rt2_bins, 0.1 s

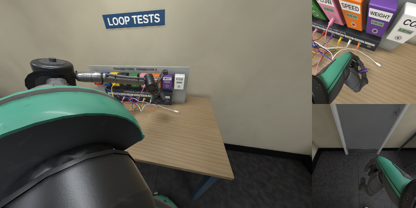R 417 -416 171, 37 27 -89, 26 -95 -18, 10, tips 18 29 107, 18 65 108, 7 43 74, -10 40 66, -21 39 60. L 439 447 135, 40 -46 -79, -19 -89 43, 0, tips 16 -36 106, 18 -57 108, 6 -45 62, -10 -43 56, -22 -42 51. Base. Head 52 37. Camera 87 69 559, 45 63 -64, 78 -62 -6

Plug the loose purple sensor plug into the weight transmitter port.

0 128 128 128 128 128 128 228 128 128 128 128 128 128 128 128 128 128 128 128 128 128 128 133 126 132 127 129 143 255 128 128 128 128 128 128 128 128 128 128 128 128 128 128 128 128 128 128 128 128
